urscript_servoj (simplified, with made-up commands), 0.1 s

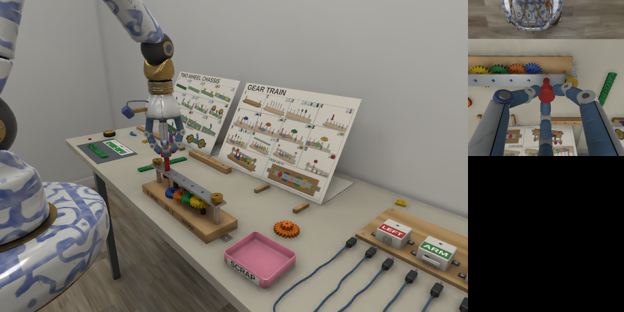R joints -17 18 -1 120 0 42 -43, 427 109 139, 0 0 -100, 51 86 0, 21, tips 0 -18 145, 17 10 146, -16 8 145. Torso joints 537. Base. Camera 65 -557 415, 62 69 -37, 74 -67 1
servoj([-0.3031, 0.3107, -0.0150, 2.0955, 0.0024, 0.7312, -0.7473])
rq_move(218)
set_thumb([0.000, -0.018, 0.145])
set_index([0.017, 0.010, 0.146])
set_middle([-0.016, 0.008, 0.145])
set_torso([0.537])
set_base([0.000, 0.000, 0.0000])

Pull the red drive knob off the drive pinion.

servoj([-0.3046, 0.2955, -0.0143, 2.0866, 0.0011, 0.7564, -0.7441])
rq_move(244)
set_thumb([0.000, 0.009, 0.129])
set_index([-0.017, -0.011, 0.118])
set_middle([0.016, -0.009, 0.120])
set_base([0.000, 0.000, 0.0001])
